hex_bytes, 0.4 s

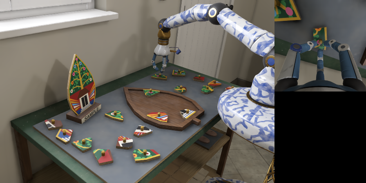R 169 582 1448, 1 100 -1, -70 0 -71, 23, tips 0 -19 147, 17 10 147, -17 10 146. Base. Camera 653, 3 45 89, 100 -6 0

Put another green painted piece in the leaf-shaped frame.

7FA7FE831800800800D6B800800800800800800800800800800800800
